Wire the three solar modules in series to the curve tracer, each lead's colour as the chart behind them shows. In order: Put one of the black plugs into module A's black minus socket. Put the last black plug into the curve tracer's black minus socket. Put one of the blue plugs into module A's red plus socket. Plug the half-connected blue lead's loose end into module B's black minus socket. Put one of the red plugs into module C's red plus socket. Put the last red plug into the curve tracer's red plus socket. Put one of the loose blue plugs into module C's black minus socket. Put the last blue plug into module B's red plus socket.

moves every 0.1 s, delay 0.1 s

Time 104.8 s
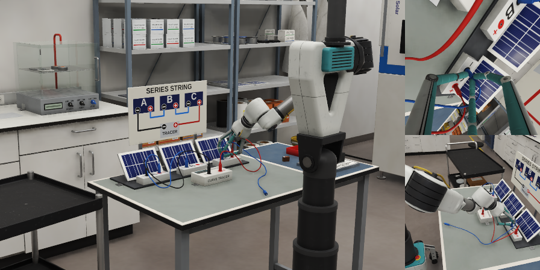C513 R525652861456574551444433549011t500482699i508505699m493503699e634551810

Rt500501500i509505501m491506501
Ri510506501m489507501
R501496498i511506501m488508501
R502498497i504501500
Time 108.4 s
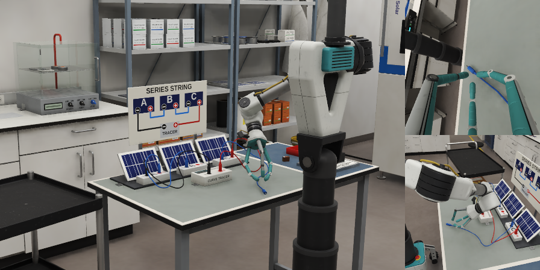C513 R559659782509571430491571570023t500483699i515509699m485509700e622550811

R502520484e495509498
R501512490
hold
R501504496
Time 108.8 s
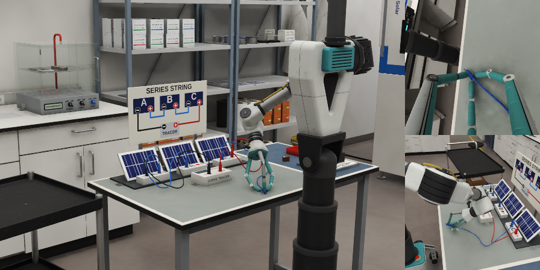C513 R560666776509571430491571570018t500483699i513505698m486504698e620554810

Ri503506502m499507502
Ri503508503m498508502
Ri504509504m497510503
Ri484495496m517495496
Ri480495495m521495494
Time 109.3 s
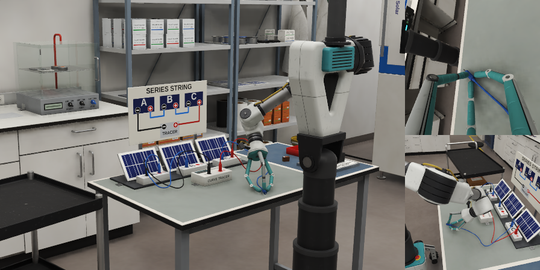C513 R560667775509571430491571570015t500483699i511503698m488503698e620554810

Ri483496495m518496495
Ri487501497m513501497
hold
hold
Ri487502497
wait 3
R501496498
R500490499
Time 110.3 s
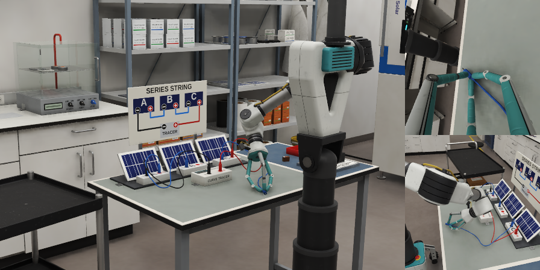C513 R560667775509571430491571570009t500482699i507500697m492500697e620554810

R498477501
R495466504i487498495m513498495
R493462506
R493466506
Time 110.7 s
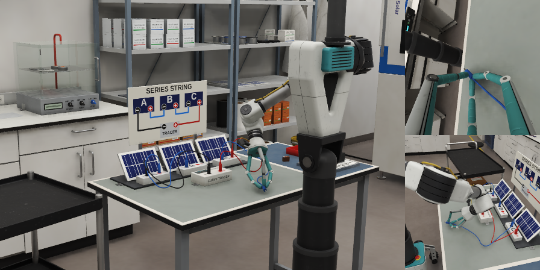C513 R559661776509571430491571570010t500483699i507503698m492503698e622551811

R495477504
hold
hold
hold
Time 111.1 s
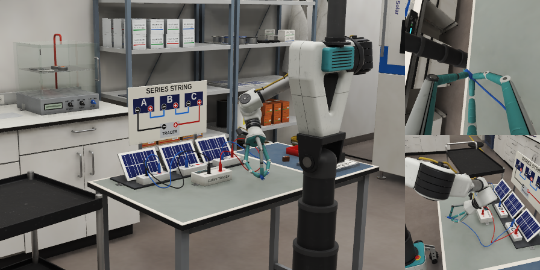C513 R558653778509571430491571570010t500483699i507503698m493503698e624547811

hold
R492484506506497504500e501485502
R482467515513494507500
R473449523519491511500
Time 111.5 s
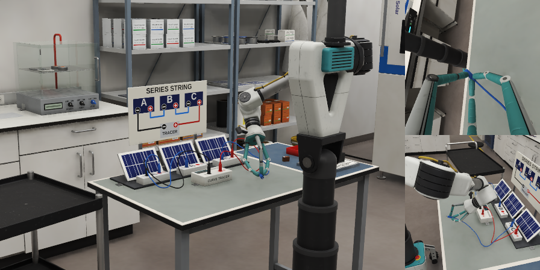C513 R555649780509575435486566574010t500483699i507503698m493503698e624543812

R468441527523490513500
R466437529525489514500
R465436531525488514500e507462498
R465436530525488514500e505463497
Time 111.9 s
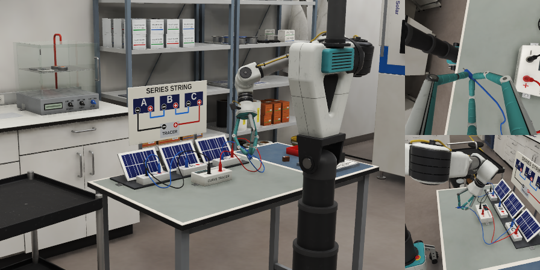C513 R545632791503590456470543585010t500483699i507503698m492502698e626533812

R464440531525488515500e506466496
R464453530526488515500
R465469531527488515500
R464493532527488515500
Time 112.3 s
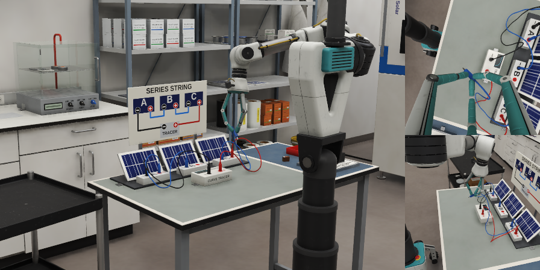C513 R532614804491598485452509587009t500483699i507503698m492502698e627521811

R463514534527488516500
R463532534528487516500
R463541534528487517500e496533504
R464547533528487517500e495542504
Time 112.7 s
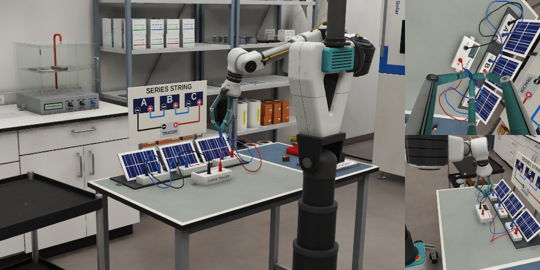C513 R518619819473595514442472576009t500483699i507503698m492502698e626523811

R465549533528487517500
R468549530525488516500
R472546525522489513500
R480539518515493509500e494544496
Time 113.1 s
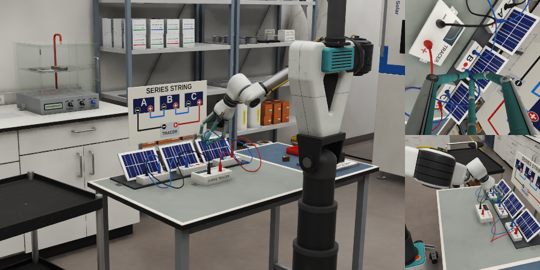C513 R504634832453580537440440554009t500483699i507503698m492502698e622538812

R488531510e494531496
R494521505504498503500e496519497
R497515502
R499508501501500501500
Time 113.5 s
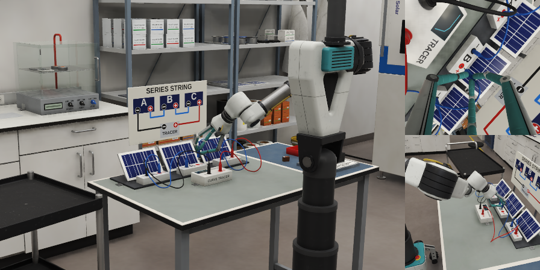C513 R499644837446573542441432544009t500483699i507503698m492502698e619550811

hold
hold
hold
R500501498501498499500
R500504498502497498500
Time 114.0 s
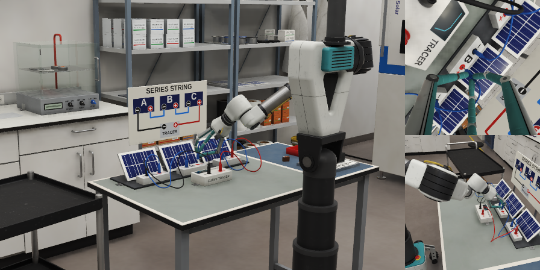C513 R499646837446573542442431544009t500483699i507503698m492502698e619552811

R500504498502497498500
R500502499
R499501500
R499502501
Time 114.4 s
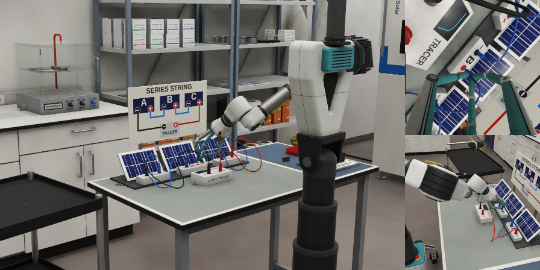C513 R499647837446573542439432541009t500483699i507503698m492502698e618552811

R498502502
R498503503
R499502502
R500502500
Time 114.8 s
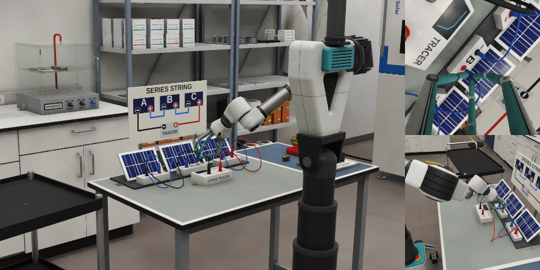C513 R498648838446573542439432541009t500483699i507503698m492502698e618553810

R500501499
hold
hold
hold
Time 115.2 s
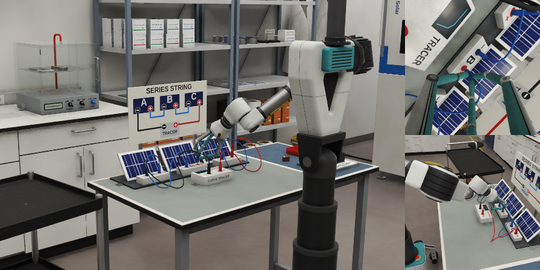C513 R498649839446573542439432541009t500483699i507503698m492502698e617554810

R501503498
R502507497
R502510496
R503511497
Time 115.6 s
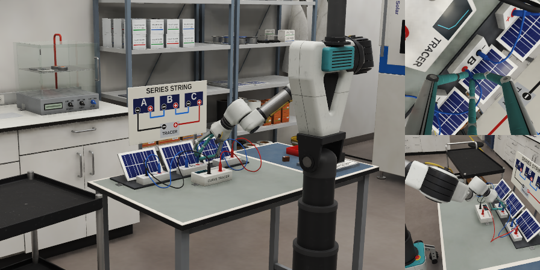C513 R498650838446573542439432541010t500483699i507505698m492504698e618554810

R503513497
R504514497
R504516496500500499500
R504518496e500508498
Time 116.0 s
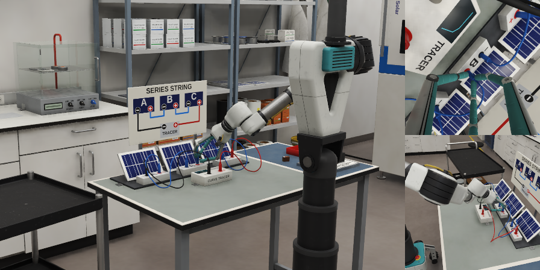C513 R499652838445572543440431540014t500483699i507509698m492509698e618557810

R504520496i488490495m513490495e498508498
R504519496i488491495m514491495
hold
hold
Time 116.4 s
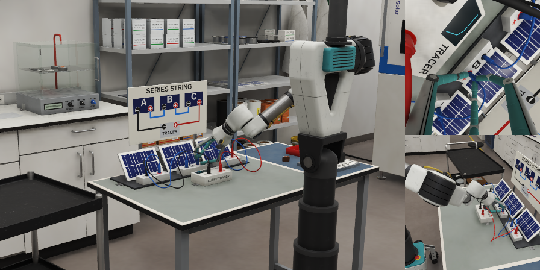C513 R500654837445571543440430539020t500483699i506514698m491513698e618559809

hold
hold
R499505500
R497496502
R495490503
